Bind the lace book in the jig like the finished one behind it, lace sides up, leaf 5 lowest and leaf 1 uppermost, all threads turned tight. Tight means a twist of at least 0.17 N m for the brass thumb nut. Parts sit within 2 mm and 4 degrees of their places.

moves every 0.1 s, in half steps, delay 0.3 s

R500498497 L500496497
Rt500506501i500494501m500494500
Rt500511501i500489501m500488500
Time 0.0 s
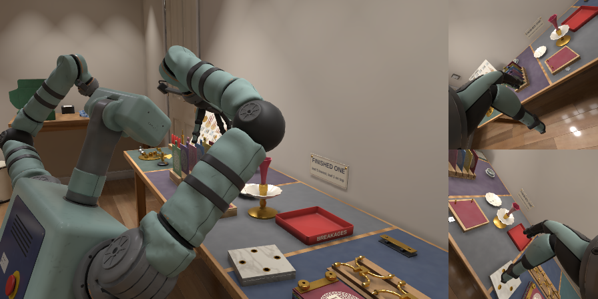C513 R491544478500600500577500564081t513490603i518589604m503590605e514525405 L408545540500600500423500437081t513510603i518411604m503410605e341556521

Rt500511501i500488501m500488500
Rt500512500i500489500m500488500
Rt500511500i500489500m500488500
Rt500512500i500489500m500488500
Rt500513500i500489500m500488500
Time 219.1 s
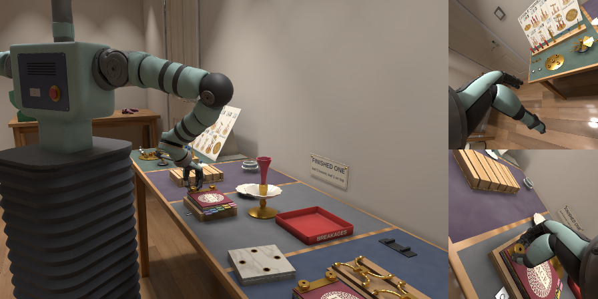C513 R472604554500600501577500564017t513523604i519553605m504552605e494518492 L329545683500600500451500413081t513510603i518411604m503410605e258493620

R500500500500596500500
R500500500500560500500
hold
R500498500
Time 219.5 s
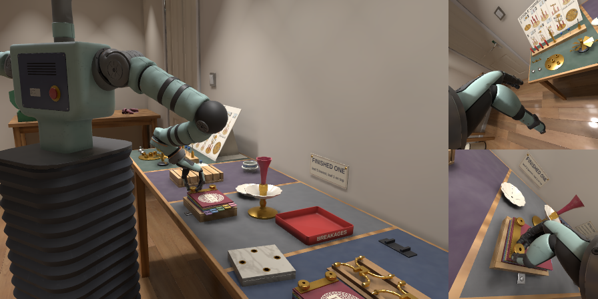C513 R473604553500600500600500490017t513522604i519553605m504551605e491536499 L329545683500600500451500413081t513510603i518411604m503410605e258493620

hold
Rt501513497i499491497m500495499
R500498500500498500500t500505499i499497499m500498499
R497498500500496500500t500499500i500501500m500501500
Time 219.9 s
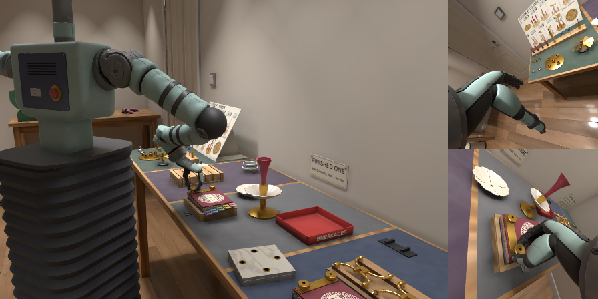C513 R472604553500600500593500464017t513523604i519553605m504552605e490539504 L329545683500600500451500413081t513510603i518411604m503410605e258493620

R497498500500492500500t500499500i500501500
R498498499500488500500t500498500i500501500m500502500
R498498499500476500500t500497500i500502500m500502500
R500498500500458500500t500495500i500504500m500504500
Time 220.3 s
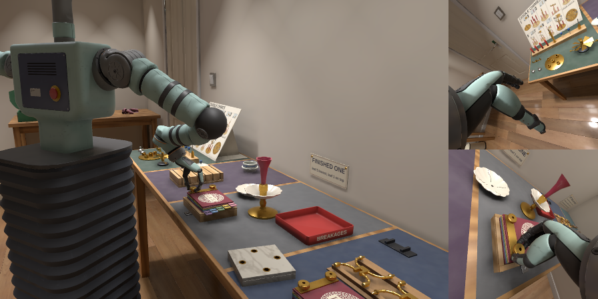C513 R472604553500600500594500466019t513522604i518554605m504553606e490539504 L329545683500600500451500413081t513510603i518411604m503410605e258493620

R501498498501430498500t500497500e504460461
R501498498501406498500t500499500m500503500
R500498500502396501500m500503500
R500498497502394501500
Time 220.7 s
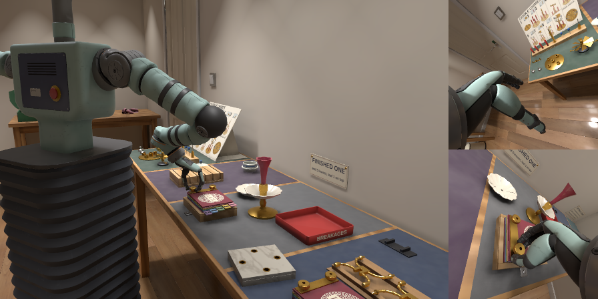C513 R472604553500600500599500485025t513519604i519557605m504556606e490537501 L329545683500600500451500413081t513510603i518411604m503410605e258493620

R498496499502394501500i499501500
R500496500502394501500
R500498500500392500500
R501498498500392500500
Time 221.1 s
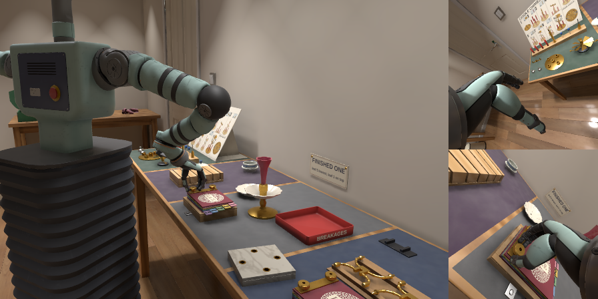C513 R472604553501600500582499557029t513518604i519559605m504559606e493521492 L329545683500600500451500413081t513510603i518411604m503410605e258493620

R501496498500394503500
R501498498499394502500
R503498500500394500500
R502496501500394500500
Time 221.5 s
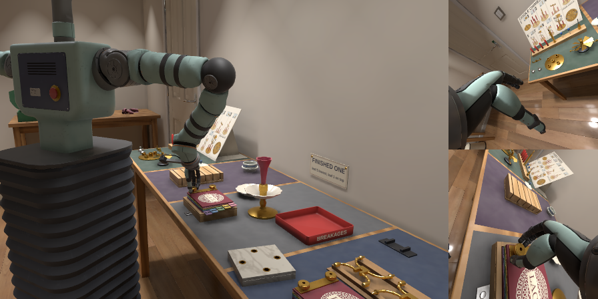C513 R472604554501600500515499599029t513518604i518560605m504560606e496504491 L329545683500600500451500413081t513510603i518411604m503410605e258493620

R502496501499394502500
R503498500499394502500
R503498500500392500500
R502498501498392499500
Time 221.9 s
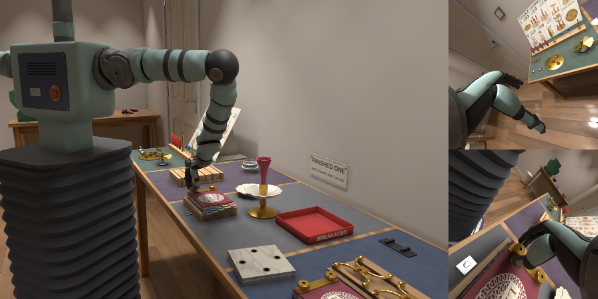C513 R472604553500600501439500579029t513518604i518560605m504560606e498501497 L329545683500600500451500413081t513510603i518411604m503410605e258493620

R502496501498394499500
R502496501500394500500
R500498503500394500500
R499498502500394497500
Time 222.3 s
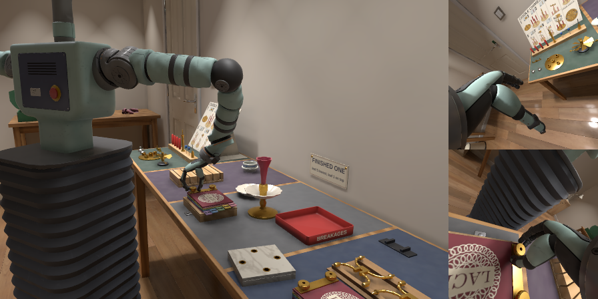C513 R472605553500600500400500510029t513518604i518560605m504560606e501507506 L330545683500600500451500413081t513510603i518411604m503410605e258493620

R499496502500394497500
R502496501500392497500
R500498500500392500500
R499498502500394500500
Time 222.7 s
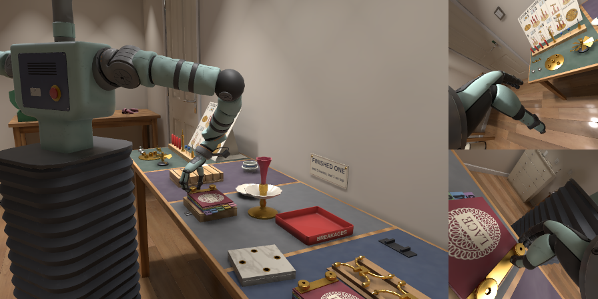C513 R472605553499600500424500435029t513518604i518560605m504560606e503514518 L330545683500600500451500413081t513510603i518411604m503410605e258493620

R499498502501394498500
R498498499501392498500
R498496499500394497500
R500496500501402498500
